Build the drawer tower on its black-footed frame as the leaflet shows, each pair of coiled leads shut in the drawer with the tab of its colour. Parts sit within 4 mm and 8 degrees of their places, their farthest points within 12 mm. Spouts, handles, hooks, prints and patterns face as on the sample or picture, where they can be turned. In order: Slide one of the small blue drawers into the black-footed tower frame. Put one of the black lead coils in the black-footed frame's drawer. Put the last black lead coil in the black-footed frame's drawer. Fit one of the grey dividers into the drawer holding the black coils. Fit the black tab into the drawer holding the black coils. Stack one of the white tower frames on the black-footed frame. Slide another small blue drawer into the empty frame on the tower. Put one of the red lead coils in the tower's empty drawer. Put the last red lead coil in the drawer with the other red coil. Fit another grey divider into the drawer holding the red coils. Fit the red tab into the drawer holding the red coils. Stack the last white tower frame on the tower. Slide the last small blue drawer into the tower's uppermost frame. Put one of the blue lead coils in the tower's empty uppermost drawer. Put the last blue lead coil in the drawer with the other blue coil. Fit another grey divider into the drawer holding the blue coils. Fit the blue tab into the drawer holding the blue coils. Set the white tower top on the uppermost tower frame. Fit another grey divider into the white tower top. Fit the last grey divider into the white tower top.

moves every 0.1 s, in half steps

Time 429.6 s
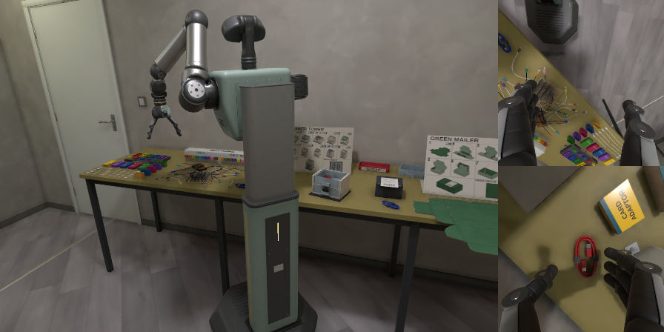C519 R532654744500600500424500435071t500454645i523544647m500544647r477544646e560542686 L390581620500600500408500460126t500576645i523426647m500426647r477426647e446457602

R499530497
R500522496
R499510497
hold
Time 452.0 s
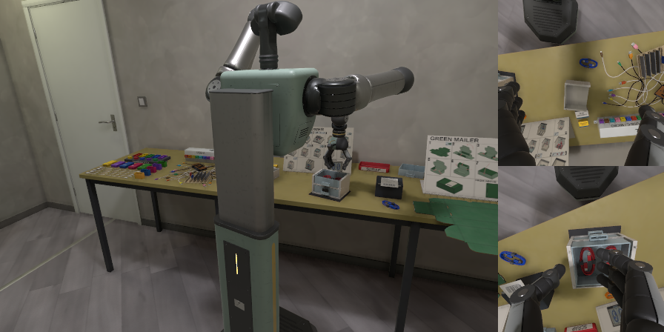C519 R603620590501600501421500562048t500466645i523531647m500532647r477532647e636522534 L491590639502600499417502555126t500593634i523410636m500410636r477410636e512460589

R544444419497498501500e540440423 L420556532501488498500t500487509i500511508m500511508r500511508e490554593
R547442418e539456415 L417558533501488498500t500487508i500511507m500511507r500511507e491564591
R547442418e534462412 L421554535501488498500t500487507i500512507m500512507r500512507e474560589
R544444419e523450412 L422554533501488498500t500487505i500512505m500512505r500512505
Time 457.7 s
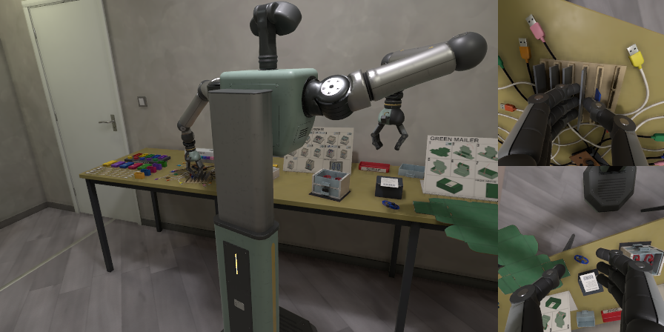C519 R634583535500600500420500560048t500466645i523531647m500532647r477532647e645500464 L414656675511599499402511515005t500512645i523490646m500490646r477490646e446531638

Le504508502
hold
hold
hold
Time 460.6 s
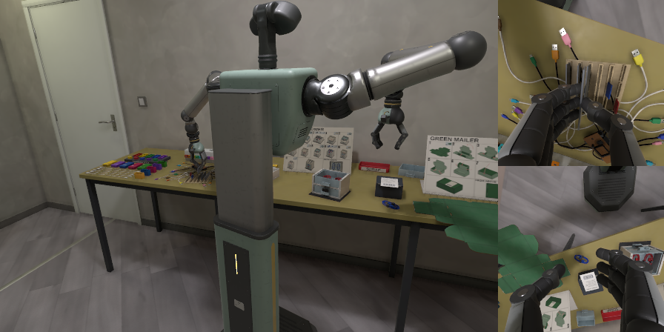C519 R634582535500600500420500560048t500466645i523531647m500532647r477532647e645500464 L424642672512599499402512515000t500508644i523493646m500493646r477493646e458520640

L596468470501500498500
L596468470
L600468472499500497500
L598468471
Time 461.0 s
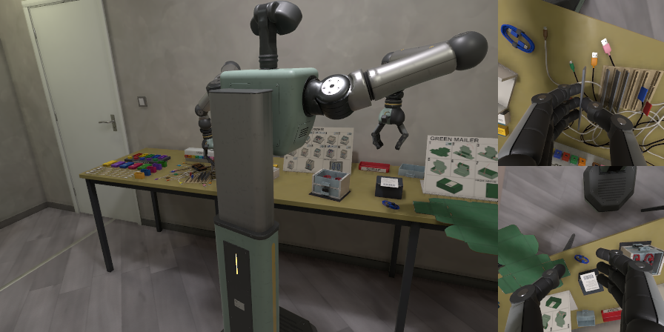C519 R634582535500600500420500560048t500466645i523531647m500532647r477532647e645499464 L445635666513599499402512515000t500508644i523493646m500493646r477493646e477510639

L600470472499500497500
L598470471
L601468470
L598468471499500497500
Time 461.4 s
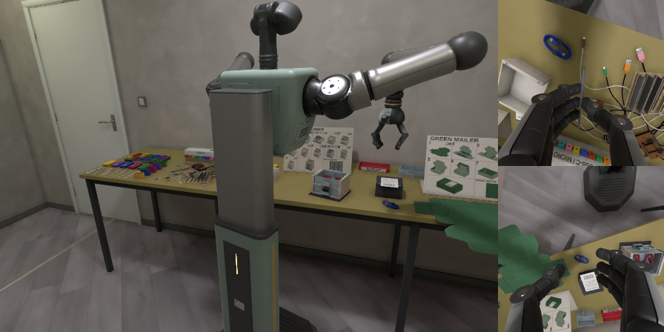C519 R634582535500600500420500560048t500466645i523531647m500532647r477532647e645499464 L467629660513599499402513515000t500508644i523493646m500493646r477493646e494500634

L596470472
L589472474501500498500
L571478480e565488464
L547486485e547500474
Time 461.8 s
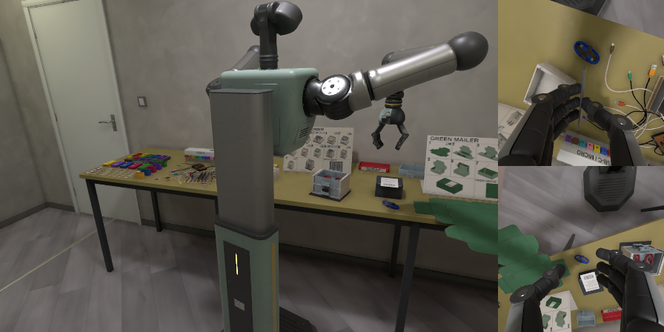C519 R635582535500600500420500560048t500466645i523531647m500532647r477532647e645500464 L484624655514599499402514515000t500508644i523493646m500493646r477493646e508494625

L523494492499500497500e522504489
L505496498e505500498
Le499500502
hold
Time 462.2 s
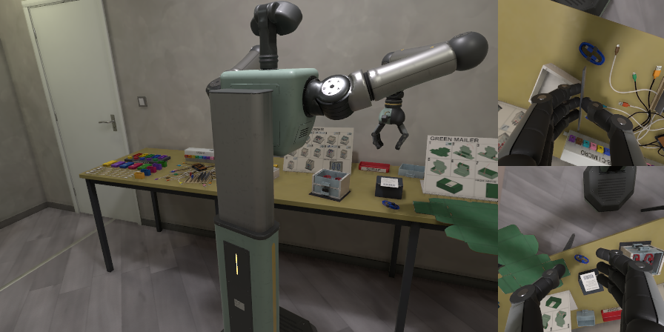C519 R634582535500600500420500560048t500466645i523531647m500532647r477532647e645500464 L486623655515599499402515515000t500508644i523493646m500493646r477493646e511494624

Lt500476486i500514493m500514493
hold
L498500499
L496502498
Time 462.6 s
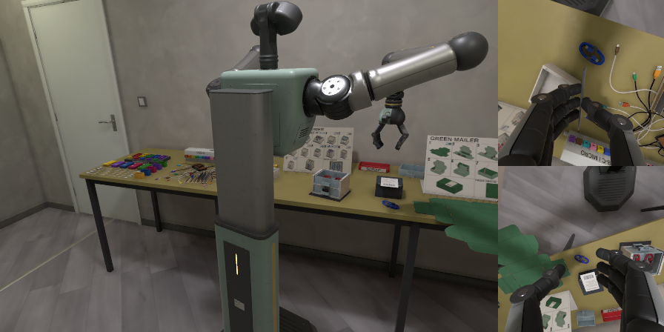C519 R635582535500600500420500560048t500466645i523531647m500532647r477532647e645500464 L486623655515599499402515515000t500508644i523494646m500494646r477493646e511494624

hold
hold
L498498499
hold
B500498497
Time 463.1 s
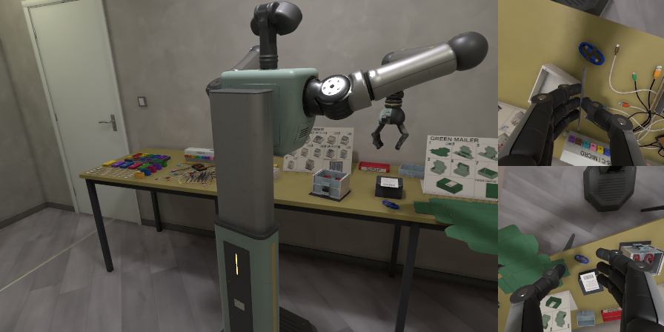C519 R634582535500600500420500560048t500466645i523531647m500532647r477532647e645500464 L486623655515599499402515515000t500508644i523494646m500494646r477493646e511494624

B500491487
B501480472
B501470458
B500462447
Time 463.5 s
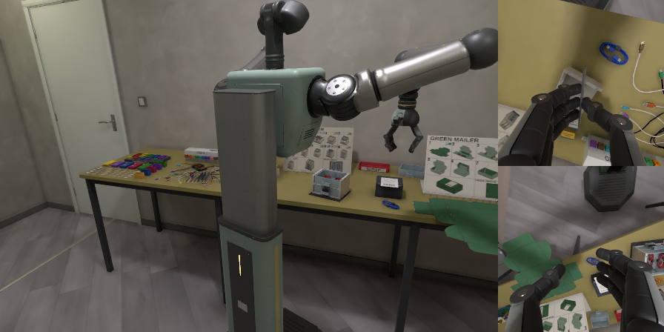C519 R644582518500600500426500568048t500466645i523531647m500532647r477532647e648500449 L508624651515599497404516524000t500508644i523494646m500494646r477493646e526494619

B499455438
B499450430
B499448427
B499449427
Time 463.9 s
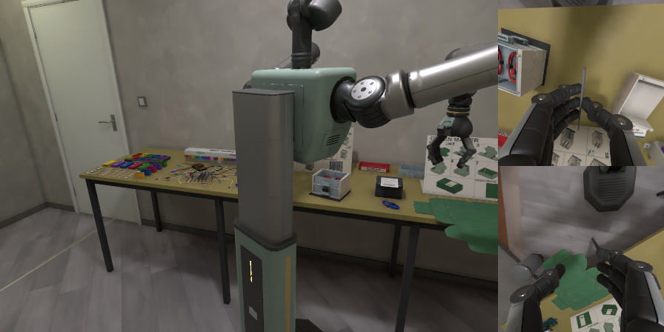C519 R661582474500600500442500582048t500466645i523531647m500532647r477532647e649500408 L555623633514599494411515544000t500508644i523494646m500494646r477493646e564494599

B499452431
B499456437
B499462445
B500470457
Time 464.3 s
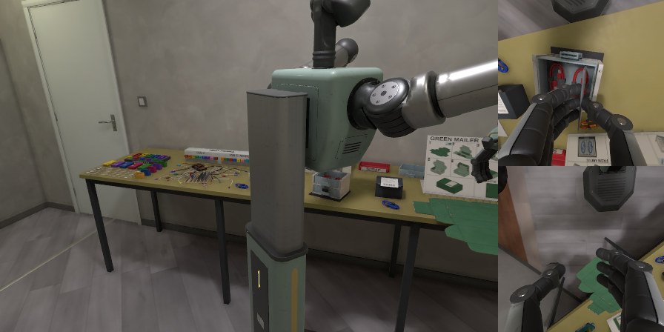C519 R667583435500600501458499591048t500466645i523531647m500532647r477532647e643500371 L592623610512599492420514559000t500508644i523494646m500494646r477493646e596494575

B500479469
B500490485
hold
hold
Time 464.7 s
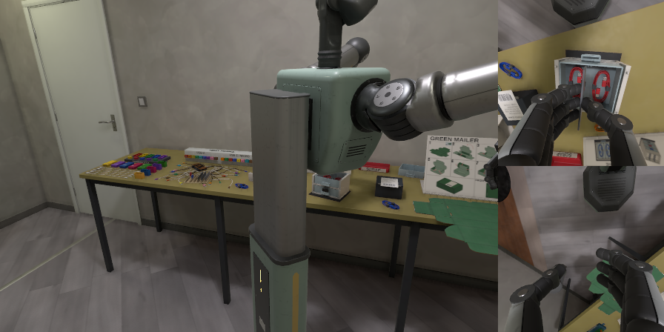C519 R666582427500600500462500592048t500466645i523531647m500532647r477532647e640499360 L599623605512599492423515562000t500508644i523494646m500494646r477493646e604494566

hold
hold
hold
hold
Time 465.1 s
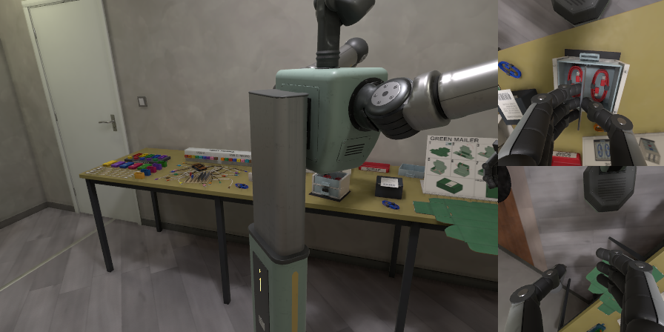C519 R666582427500600500462500592048t500466645i523531647m500532647r477532647e640500360 L599623605512599492423515562000t500508644i523494646m500494646r477493646e604494566

hold
hold
hold
L497504501
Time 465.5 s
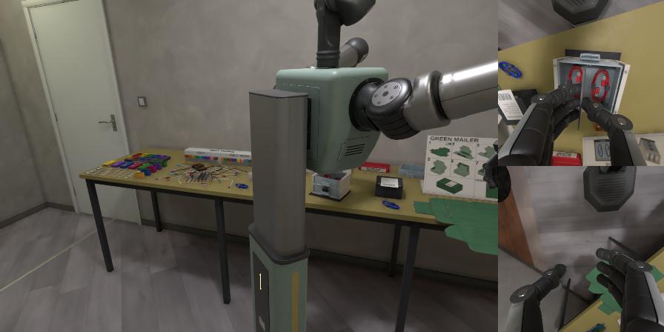C519 R666582427500600500462500592048t500466645i523531647m500532647r477532647e640500360 L599624605512599492423515562000t500508644i523494646m500494646r477493646e604494566

L497510501
L497516501500498500500
L497518501499498502500e514528497
L499520502e521534491
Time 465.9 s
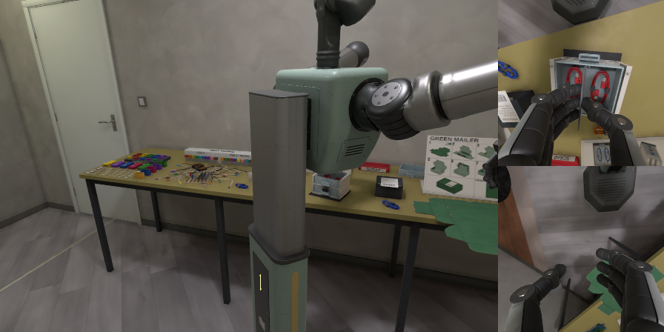C519 R666582427500600500462500592048t500466645i523531647m500532647r477532647e640500360 L599627605511599491422514561000t500508644i523494646m500494646r477493646e606497567

L499520502e518532494
L497516501502498501500
L497512501
hold
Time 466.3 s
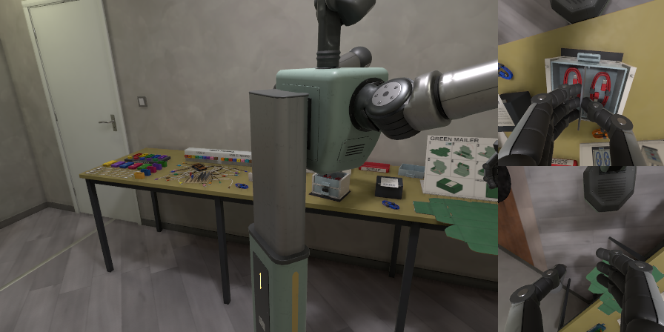C519 R667582427500600500462500592048t500466645i523531647m500532647r477532647e640500360 L599631605511599492422513561000t500508644i523494646m500494646r477493646e608502566

L497500501
hold
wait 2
L497502501
L497504503
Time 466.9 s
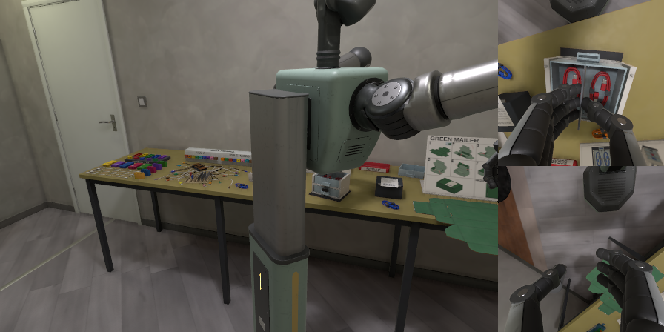C519 R667582427500600500462500592048t500466645i523531647m500532647r477532647e640500360 L599631606511599492422513561000t500508644i523494646m500494646r477493646e608503566

L497506503497500501500
L497506503
L497506501
L498506499e509516493
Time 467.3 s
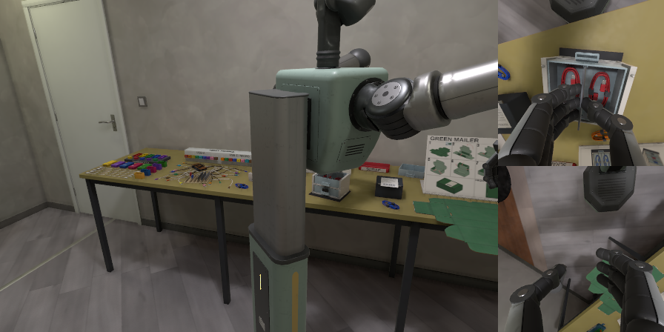C519 R666582427500600500462500592048t500466645i523531647m500532647r477532647e640500360 L598633606510599491422514560000t500508644i523494646m500494646r477493646e608504567

L498504499
hold
Lt500477487i500515492m500515492
hold
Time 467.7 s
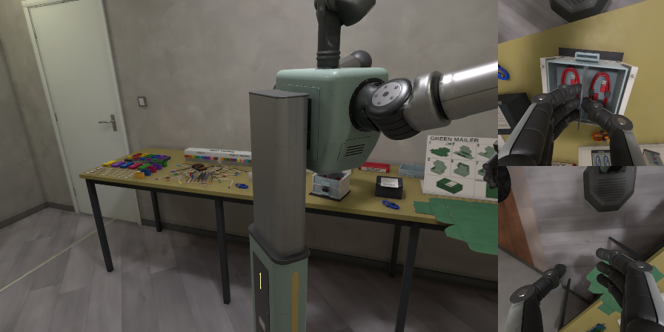C519 R667582427500600500462500592048t500466645i523531647m500532647r477532647e640500360 L598633606510599491422514561000t500508644i523494646m500494646r477493646e609506567

hold
L498504499
L498508499501498498500
L498508499
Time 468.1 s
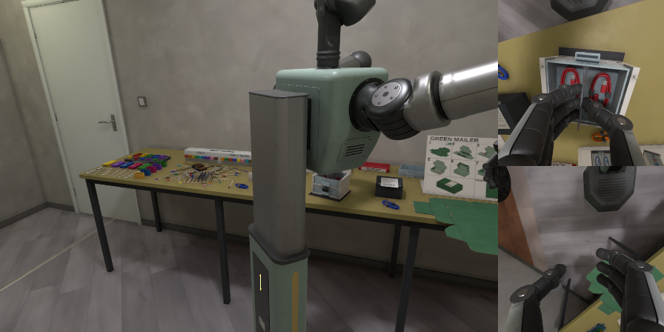C519 R667582427500600500462500592048t500466645i523531647m500532647r477532647e640500360 L599634606511599492421514560000t500508644i523494645m500494646r477493646e609506567

L498508499
L498508499
hold
hold
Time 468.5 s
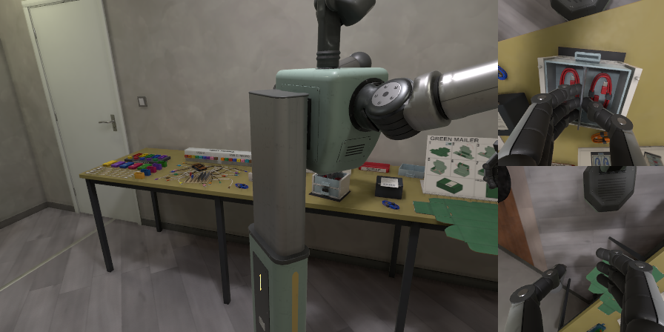C519 R667582427500600500462500592048t500466645i523531647m500532647r477532647e640500360 L599635606511599492421514560000t500508644i523494645m500494646r477493646e609507567

hold
hold
L497510501e504514500
L497520501e510530497
L497526501e513538495
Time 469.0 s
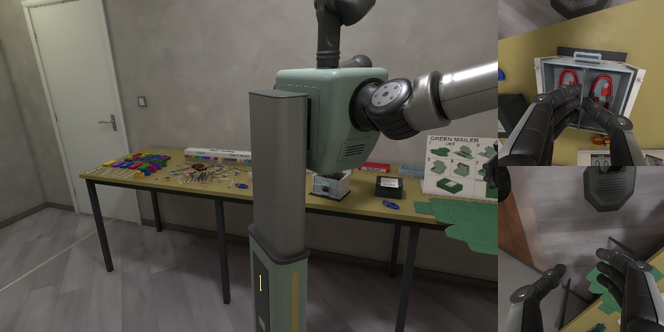C519 R666582427500600500462500592048t500466645i523531647m500532647r477532647e640500360 L599638606511599492421514560000t500508644i523494645m500494646r477493646e610510567

L497526501e510536497
L497522501500498500500e508530497
L497516501e510528491
L497510501i500514494r500514494e507518494
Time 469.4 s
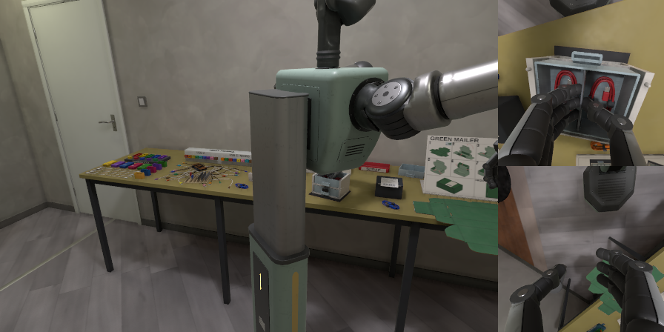C519 R666582427500600500462500592048t500466645i523531647m500532647r477532647e640500360 L599641606511599492421514559000t500508644i523494645m500494646r477493646e612516566

hold
hold
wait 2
L497506501t500488494i500507497m500507497r500507497
L497504501t500501500i500501500m500501500r500501500e509514489
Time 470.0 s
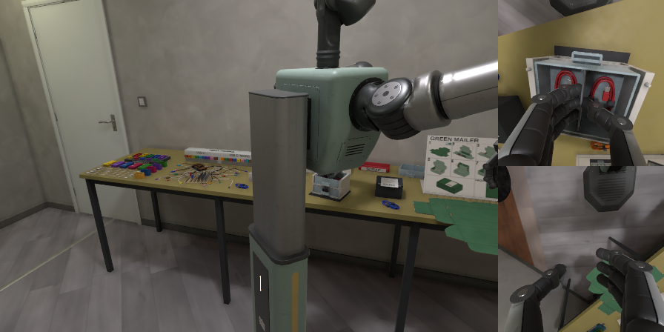C519 R666582427500600500462500592048t500466645i523531647m500532647r477532647e640500360 L599641606511599492421514559000t500508644i523494646m500493646r477493646e612516566

L497502501i500499500m500499500r500499500e510520487
Le506514490
L497502501t500500499i500499500m500499500r500499500
L498498499t500501500i500499500m500499500r500499500
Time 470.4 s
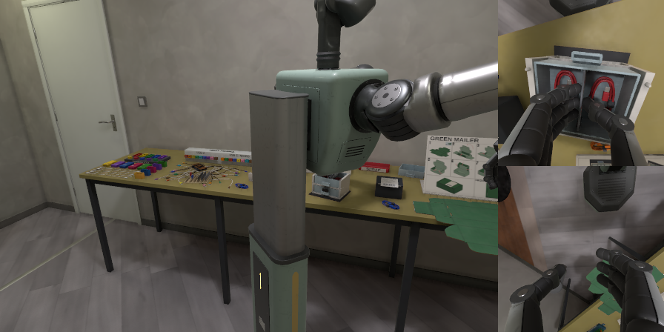C519 R667582427500600500462500592048t500466645i523531647m500532647r477532647e640500360 L599641606511599492421514559001t500510644i523492646m500492646r477491646e613519564

L498488499t500505500i500495500m500495500r500495500
L498478499t500508500i500493500m500493500r500493500
L497466497501502503500
L492460492504502506500t500504500r500497500
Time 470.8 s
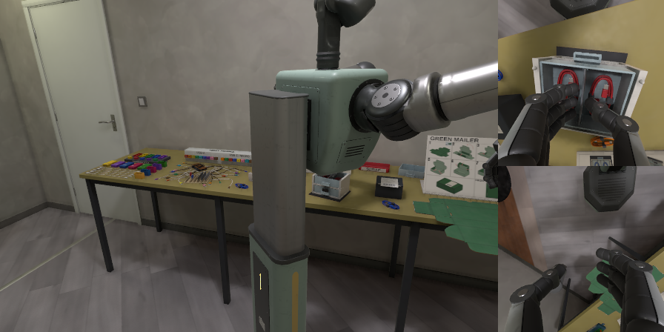C519 R666582427500600500462500592048t500466645i523531647m500532647r477532647e640500360 L598637606510599492421513560012t500516644i523486646m500486646r477486646e614516562

L489460485509502510500
L484466476510502513500
L485474479510502513500
L488482487507500509500
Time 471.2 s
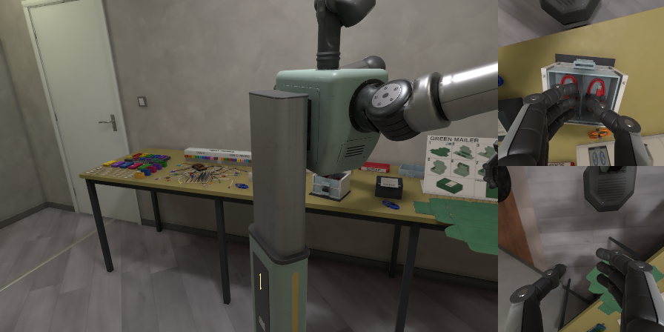C519 R667582427500600500462500592048t500466645i523531647m500532647r477532647e640500360 L596630602502600499421502561015t500517644i523485646m500484646r477485646e617511550

L494490493502500505500
hold
hold
hold
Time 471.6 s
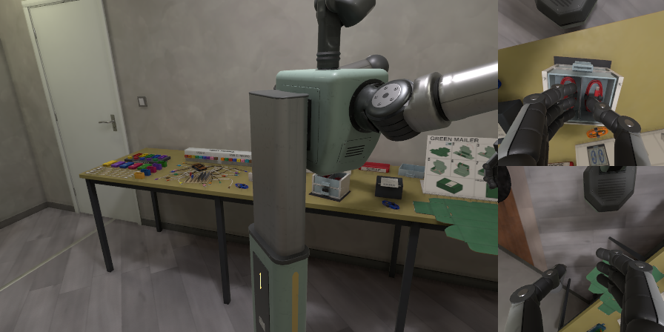C519 R667582427500600500462500592048t500466645i523531647m500532647r477532647e640500360 L595629601500600500421500561015t500517644i523485646m500484646r477485646e618511548

hold
hold
Rt500498500i500504501m500502500r500504501
Rt500488503i500517502m500512502r500517502
Rt500476504i500543498m500527503r500543498
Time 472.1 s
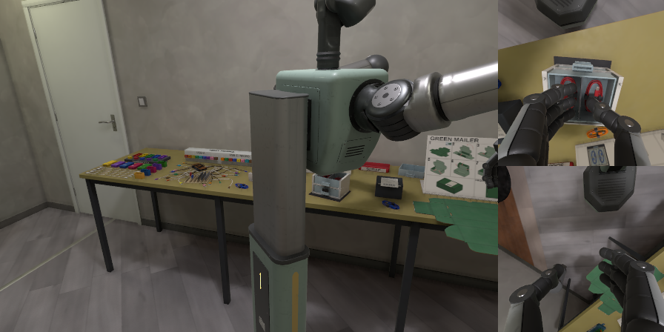C519 R667582427500600500462500592060t500461647i523542649m500539648r477542649e640500360 L595629601500600500421500561015t500517644i523485646m500484646r477485646e618511548

Rt500466501i500558487m500536500r500558487
Rt500470498i500551481m500530497r500551481
Rt500479496i500526487r500526487
Rt500487497i500511493r500511493
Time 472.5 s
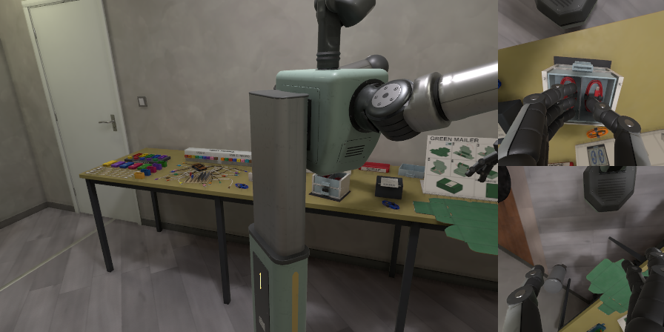C519 R667582427500600500462500592125t500430647i523596634m500572647r477597634e640500360 L595629601500600500421500561015t500517644i523485646m500484646r477485646e618511548

Rt500492497i500505497r500506496
Rt500496499i500504497r500505496
Ri500504497 Le497488507
L496500500e486464523
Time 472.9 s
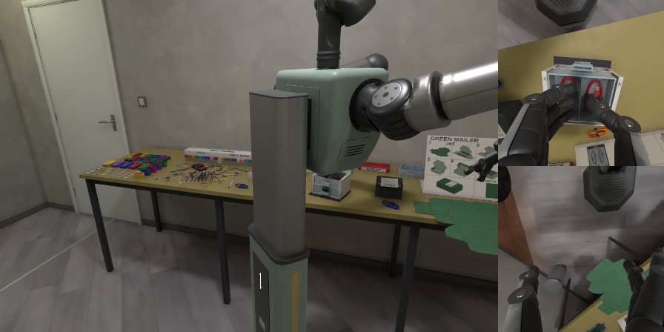C519 R667582427500600500462500592126t500424645i523602630m500573647r477600631e640500360 L595628601500600500421500561015t500517644i523485646m500484646r477485646e617510548

Rr500503497 Le474446537
Le465440544
L497498501e459440546
Le457446547
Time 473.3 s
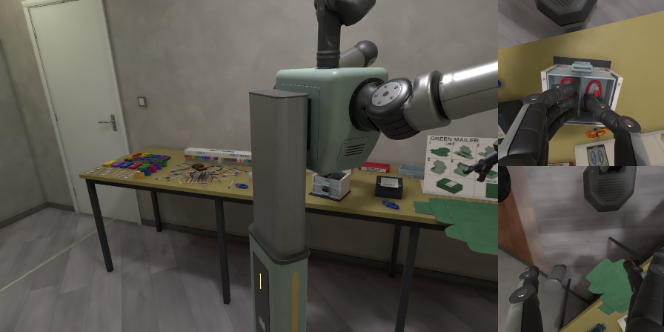C519 R666582427500600500462500592126t500424645i523603629m500573647r477600631e640500360 L595629601500600500421500562015t500517644i523485646m500484646r477485646e610497558

Rt500502500m500498500r500502498 L499496502e456454545
Rt500505500m500495500 L500484494500504500500
Rt500508500m500492500 L502468484500508500500
Rt500510499m500490500 L507444473502516501500
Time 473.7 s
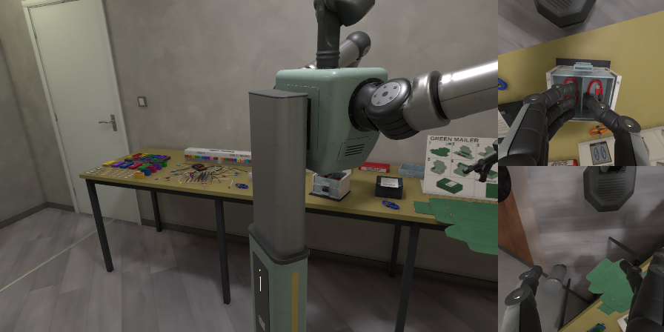C519 R666582427500600500462500592118t500430646i523603629m500567647r477600632e640500360 L595624599500600500424500565015t500517644i523485646m500484646r477485646e604489561

Rt500510499m500490500 L511424463502524501500
Rt500509500m500490500 L511412457500528500500
Rt500507500m500489500 L510406454500528500500
Rt500507500m500489500 L512408455498528499500
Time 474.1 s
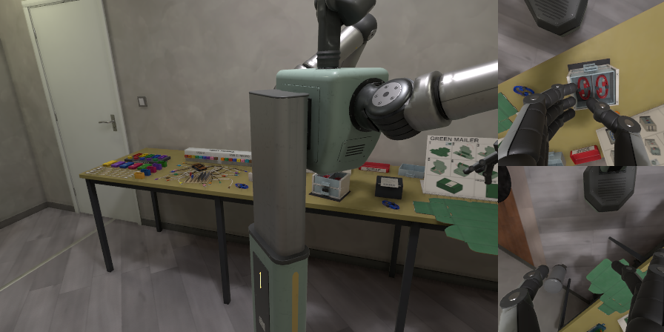C519 R667582427500600500462500592095t500440646i523603629m500554647r477600632e640500360 L598605590500600501439499579015t500517644i523485646m500484646r477485646e602475544

Rt500506500m500489500 L511408457498530499500
Rt500507500m500489500 L510412459500528500500e452440426
Rt500508500m500488500 L512414460500526500500e430430445
Rt500509500m500488500 L507434468497520501500e438448466
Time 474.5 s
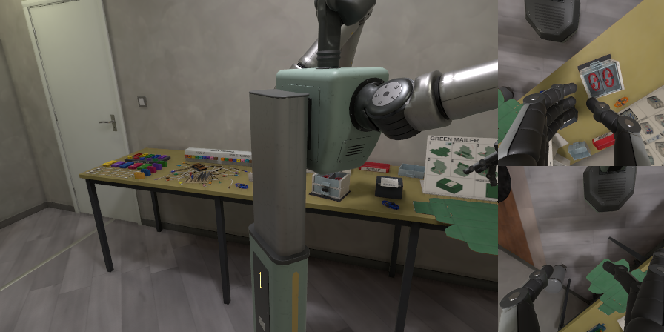C519 R667582427500600500462500592074t500448646i523603629m500540647r477600632e640500360 L601586581500600501457500590015t500517644i523485646m500484646r477485646e590461528

Rt500509499m500488500 L502454479497514501500e456468480
Rt500509499m500495500 L501478492500508500500e477484493
Rt500509500m500495500
Rt500509500m500496500 L499500502
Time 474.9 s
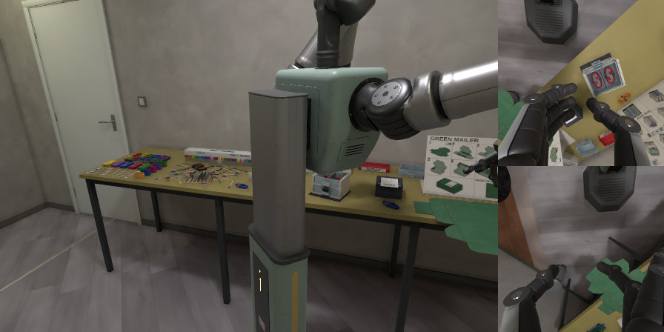C519 R667582427500600500462500592056t500458645i523603629m500532647r477600632e640500360 L602582579500600501461500592015t500517644i523485646m500484646r477485646e584456524

Rt500510500
Rt500511500
Rt500505499i500499501m500490498r500502498
Rt500501500i500499500m500499500r500503497
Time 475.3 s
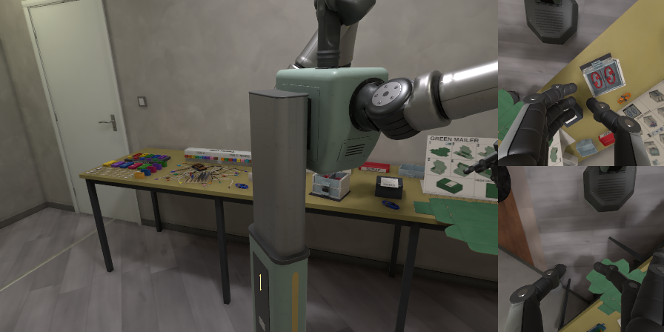C519 R667582427500600500462500592041t500467645i523603629m500525646r477599632e640500360 L602582579500600501461500592015t500517644i523485646m500484646r477485646e584456524

R494496504t500502500m500502500 L495498502
Rt500503500i500501499r500503498
R495498502i500502498 L497500501
Rm500501500r500504497
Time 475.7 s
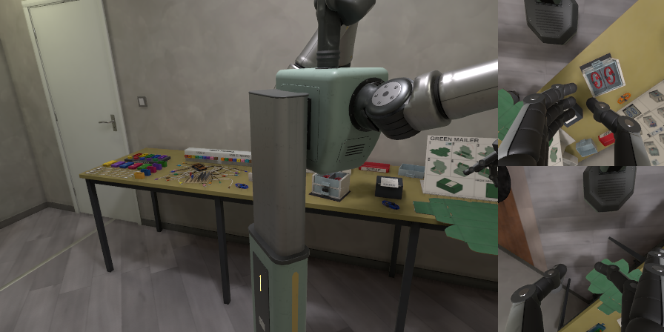C519 R666582427500600500462500592042t500469645i523599632m500529647r477601631e640499360 L602582579500600500461500592015t500517644i523485646m500484646r477485646e584456524

Rt500501500i500504496
Ri500504496r500501499
B499503502
Rr500501499 B498508504
Rr500502498 B496514507
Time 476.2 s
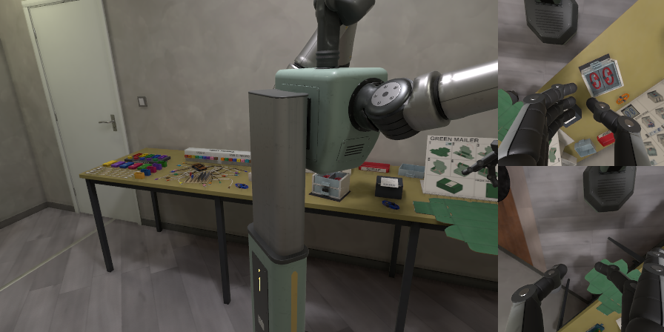C519 R665583429500600500461499592042t500469645i523599632m500529647r477601631e639500362 L600582580500600501460499592015t500517644i523485646m500484646r477485646e583456526

B494519510
B492524514
B491528516
B490532518
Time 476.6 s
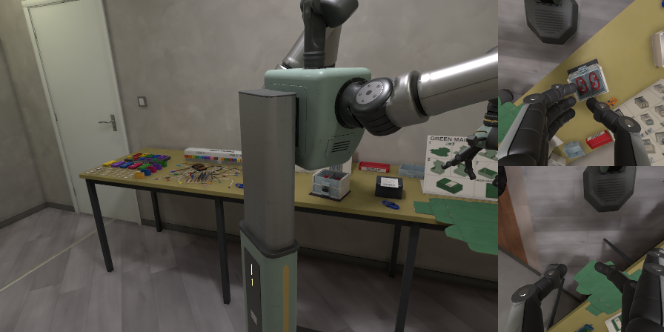C519 R659582444500600500457500590042t500469645i523599632m500529647r477601631e637499374 L587582592500600500456500590015t500517644i523485646m500484646r477485646e574456536

B488537521
B487541524
B485546526
B484549528
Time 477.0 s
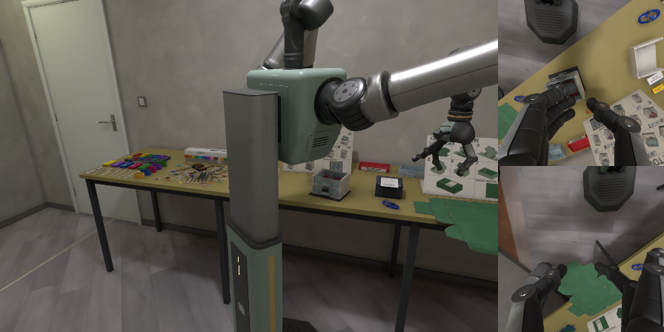C519 R648582467500600500450500587042t500469645i523599632m500529647r477601631e631499394 L565582609500600501450499587015t500517644i523485646m500484646r477485646e556456551

B483553530
B482556532
B480559533
B479562535
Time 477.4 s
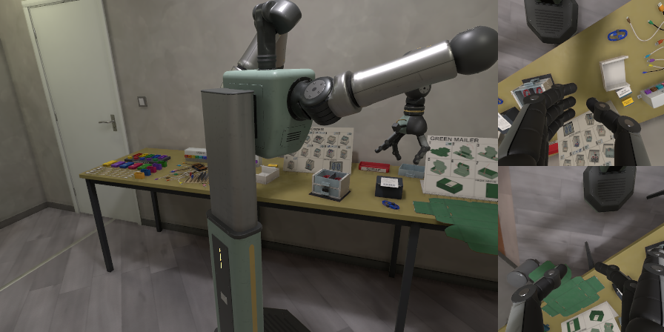C519 R629582497500600500442500582042t500469645i523599632m500529647r477601631e620499422 L533582631500600500442500581015t500517644i523485646m500484646r477485646e531456571

B479563536
B478566539
B477568539
B476569540
